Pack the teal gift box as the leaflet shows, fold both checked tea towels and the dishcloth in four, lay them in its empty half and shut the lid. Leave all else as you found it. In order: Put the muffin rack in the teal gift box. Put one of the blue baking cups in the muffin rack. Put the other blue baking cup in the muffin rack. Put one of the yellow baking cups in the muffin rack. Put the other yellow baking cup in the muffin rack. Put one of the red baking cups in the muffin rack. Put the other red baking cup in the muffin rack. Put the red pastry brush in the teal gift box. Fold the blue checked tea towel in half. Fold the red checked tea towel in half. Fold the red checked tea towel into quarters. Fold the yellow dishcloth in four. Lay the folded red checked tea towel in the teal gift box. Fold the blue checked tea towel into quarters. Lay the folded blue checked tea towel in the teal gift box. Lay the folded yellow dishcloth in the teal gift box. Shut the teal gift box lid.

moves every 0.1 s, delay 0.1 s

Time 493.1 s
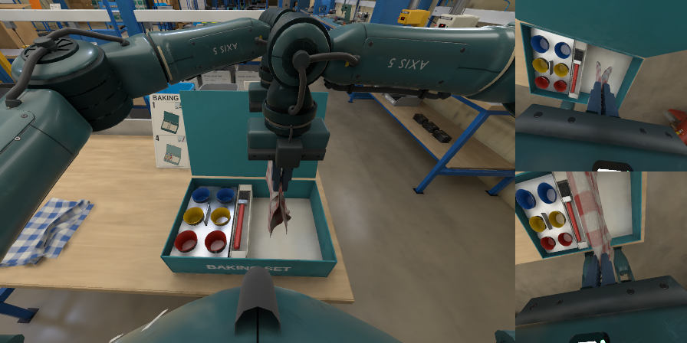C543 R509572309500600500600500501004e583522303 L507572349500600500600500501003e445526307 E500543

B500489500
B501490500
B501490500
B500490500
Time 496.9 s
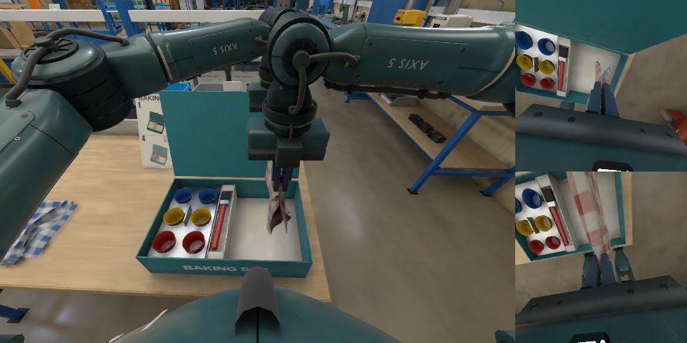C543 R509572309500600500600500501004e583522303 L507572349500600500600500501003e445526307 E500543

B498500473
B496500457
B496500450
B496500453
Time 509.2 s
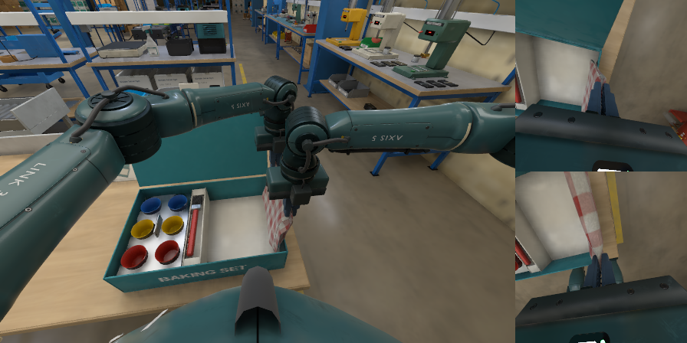C543 R517600314500600499599500514004e591537303 L510600354500600500599500514003e450540309 E500543

hold
hold
hold
hold
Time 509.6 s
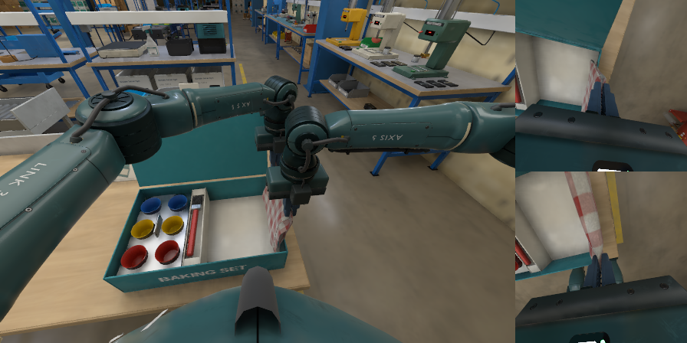C543 R517600314500600499599500514004e591537303 L510600354500600500599500514003e450540309 E500543

hold
hold
R499505499 L499505500
R497510499501500501500 L497510500
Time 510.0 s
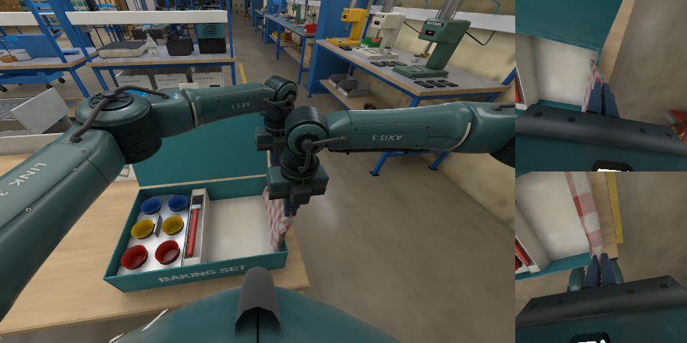C543 R517601314500600499599500514004e590538303 L510601354500600500599500514003e450541309 E500543

R495515499 L494515499
R492518498 L492518499
R489518498 L489518498
R486516498 L486516498
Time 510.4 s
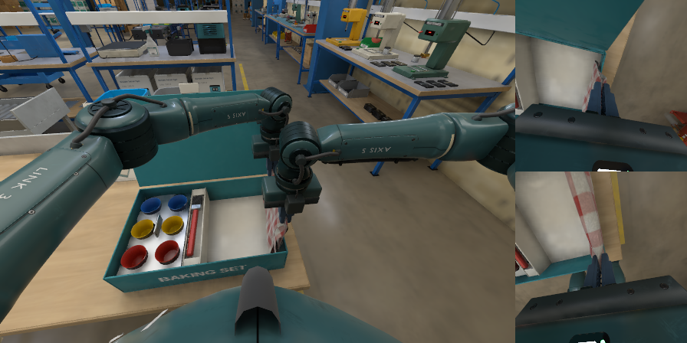C543 R514607313500600500599500514004e589541304 L507607354500600500599500514003e447543310 E500543

R485515498 L485515498
R485515498 L485516498
R485515498 L485515498
R484514498500500500500 L484515498
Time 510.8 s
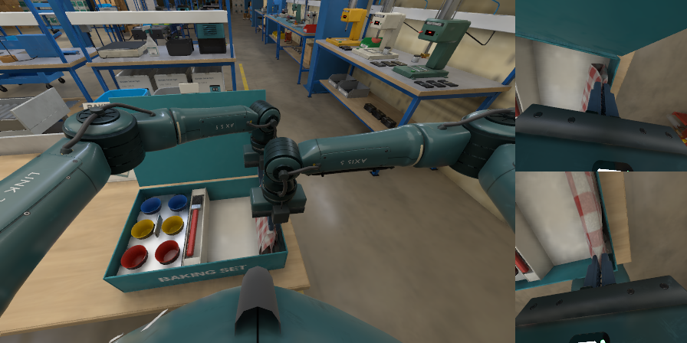C543 R507615312500600500599500514004e581546307 L500614352500600500599500514003e439547310 E500543

R484514498 L484515498
R484514498 L484514498
R484515498e484506504 L484514499
R484514498 L484514498
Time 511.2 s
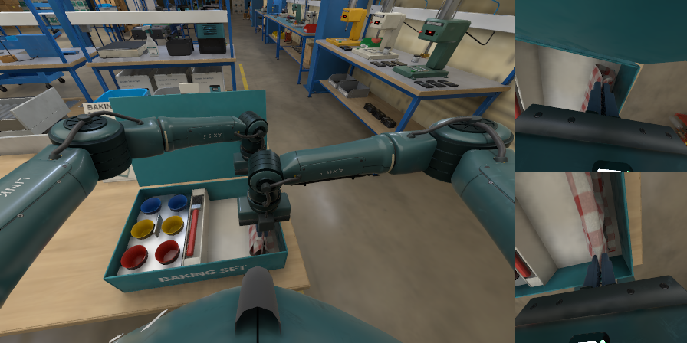C543 R501620312500600500599500514004e575549309 L494620352500600500599500514003e434549309 E500543

R484514497 L484514497
R485514497 L485514498501500500500
R484514498501500500500 L485514498502500500500
R484514498502500501500 L484515498502500500500
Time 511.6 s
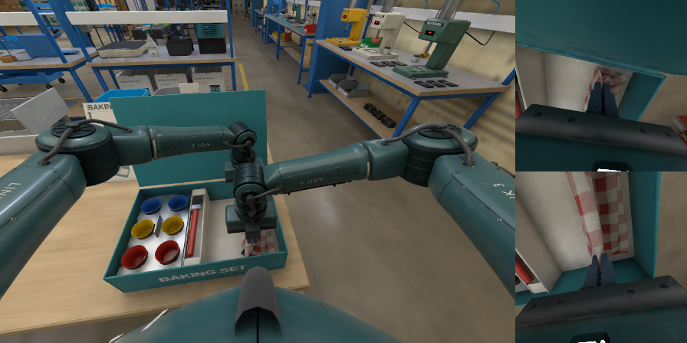C543 R494626310500600501599500514004e567552310 L487626351500600501599500514003e428552308 E500543

R484514497503500501500 L484515498502500501500
R485513498503500501500 L485514498503500501500
R488511498 L488510498
R492507499502500500500 L491507499502500500500
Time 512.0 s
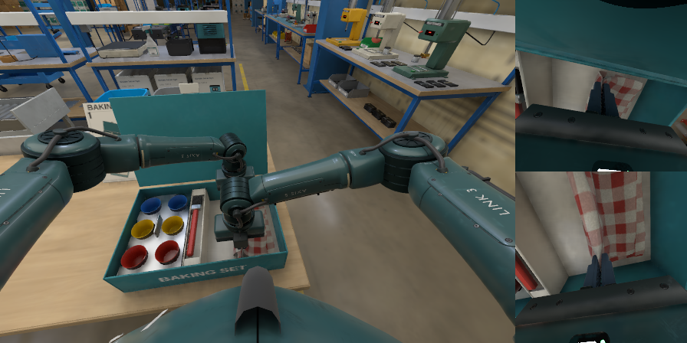C543 R487632309499600504599500514004e560556310 L480633349499600504599500514003e422554307 E500543

R496503499 L496504500
R499501499
hold
hold
R498502500 L498502500
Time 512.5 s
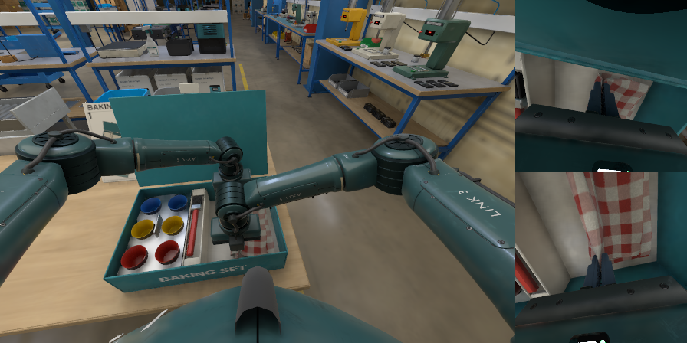C543 R485634309499600506599500514004e558557310 L479634349500600505599500514003e420554306 E500543

R495504499 L495504499
R492507499 L492507499501500501500
R491508499501500501500 L490508499
R491509499 L490509499
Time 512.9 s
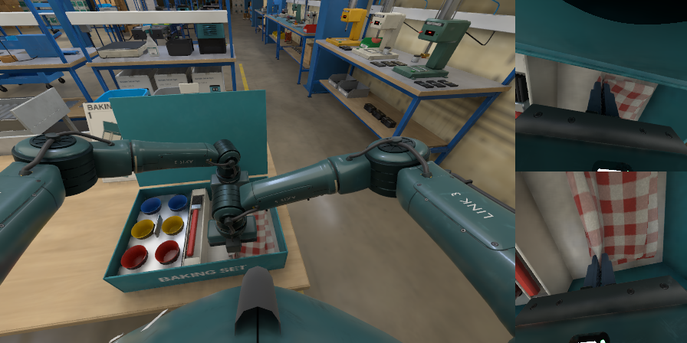C543 R483636309499600506599500514004e556558310 L476636349499600506599500514003e419555306 E500543

R491509499 L490509499501499500500
R492507499 L492508499
R494505499 L495505499
L498502500
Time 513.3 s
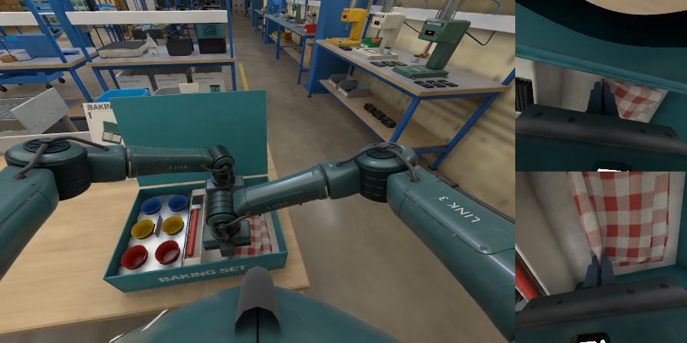C543 R479640308498600507599501514004e551561309 L473639348499600507599500515003e416557304 E500543

L499502500
hold
hold
hold
L500500500
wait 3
L499502501500500500510
R500501500500500500510 L499503501500500500507
R499501500500501499506 L498502500
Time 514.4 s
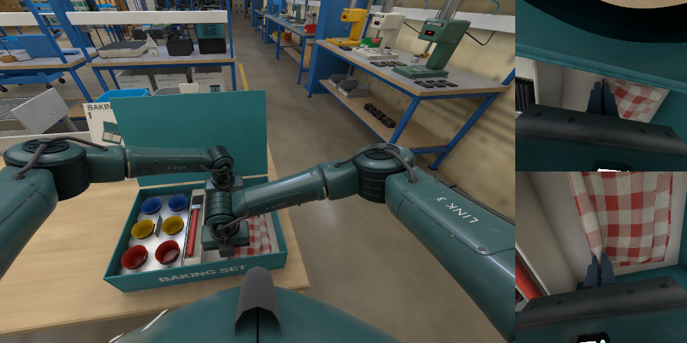C543 R479640308498600507599501514004e551561309 L472639348499600507599500515003e416557304 E500543

R498501500500501499512 L498501500500501500505
R497500500 L497500500
R495499500501500500505 L494499499
R487498498 L487498498
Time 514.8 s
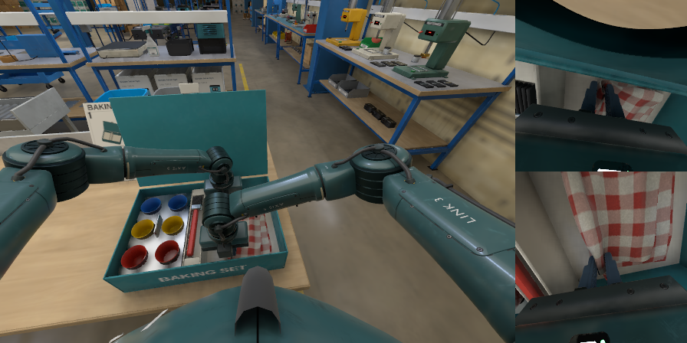C543 R478640308499600507599500514016e550561309 L471640348499600507599500514016e415557304 E500543

R481495497500500500500 L482495498
R485487498 L485487498
R493478499500500500504 L493478499500500501505
R499474500 L499474500
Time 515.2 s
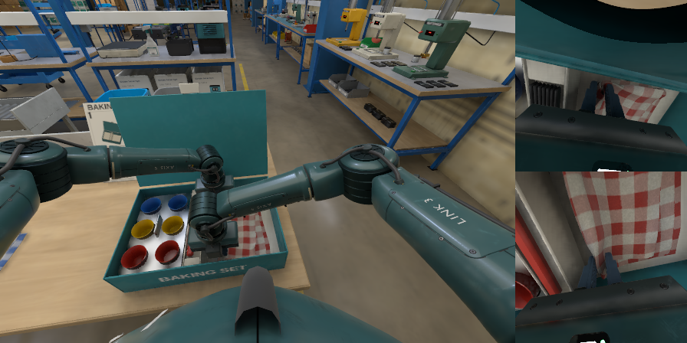C543 R472637307499600507599500514016e545560308 L465637347499600507599500514016e410555302 E500543

R500475499499500500504 L500475500499500500506
R500476500 L500476499
R501476500499499500503 L501476499499500500503
R501476499 L502476499499500500500
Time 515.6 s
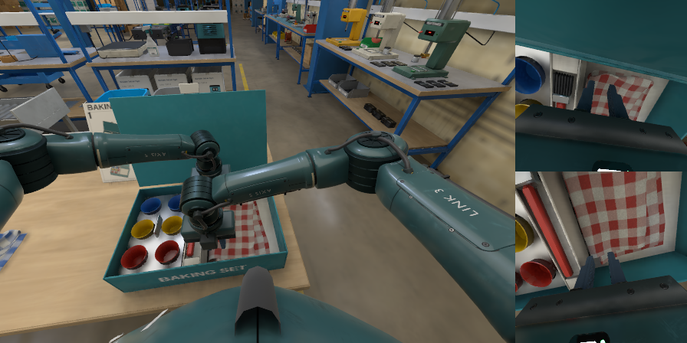C543 R472626307499600506599500513024e545555310 L465626347499600506599501514024e407549301 E500543

R501476499499500500503 L501476500499500500504
R502476499 L501476500
R503476500499500499504 L502475500499500500503
R503476500 L503476499498500500500
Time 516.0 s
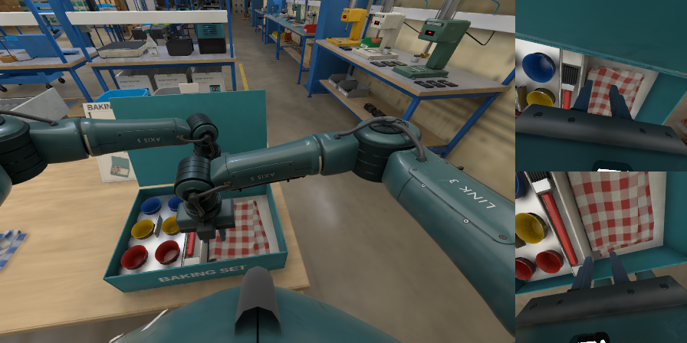C543 R472614307499600505599500514034e547548311 L465614347499600505599501514034e406543301 E500543

R503477500499500500500 L504477500
R503482499 L504482500
R503488499 L503487500
R501494500
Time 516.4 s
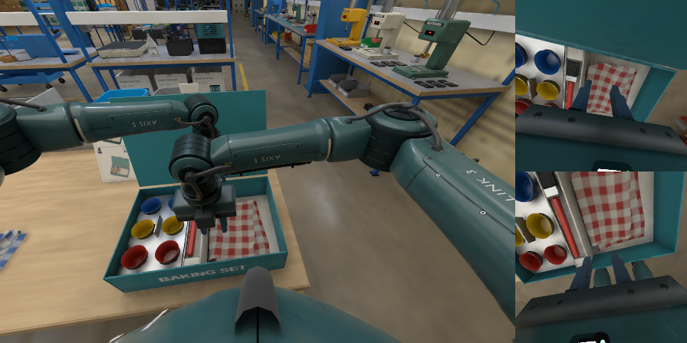C543 R474606307499600504599500514034e549544311 L467606347499600504599501514034e407540301 E500543

L500498500
L500500500
R500500500
R501501500 L500500500500500499503
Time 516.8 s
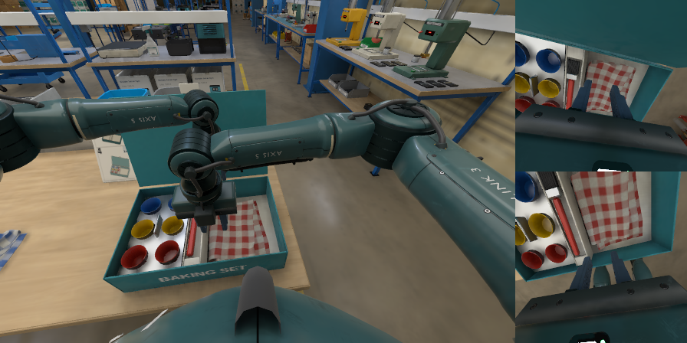C543 R474604307499600504599500514034e549543311 L467604347499600504599501514034e407539301 E500543

R506505501499500500500 L496500500499500499500
R511511502 L492499501
R516518503499500500500 L488498501
R519522503 L485497501499500500503
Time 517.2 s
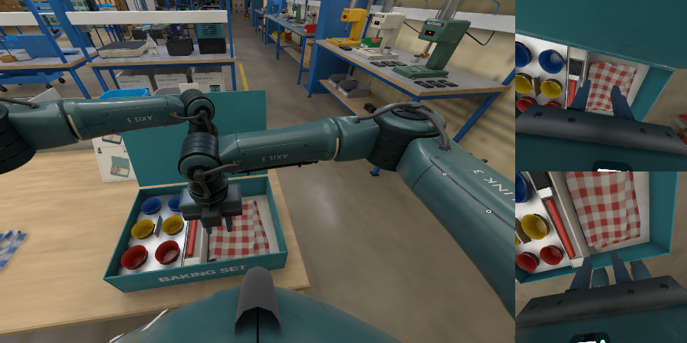C543 R478609307499600503599500514034e553546311 L464604347500600503599500514037e405539300 E500543

R519524503499499500500 L484497500e490495494
R516525503498499501497 L484497500499499500500
R514526502 L484497500
R511527501499500500500 L484497500499500500505
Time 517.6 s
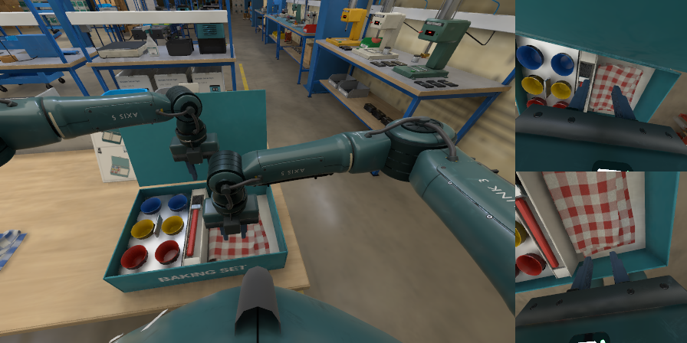C543 R485618309499600501599501515031e559550311 L458603347500600501599500515040e401538298 E500543

R508527501499500500500 L484497500499500500500
R506528502 L484497500499499500504
R505529501 L484497499
R504528501 L485497499
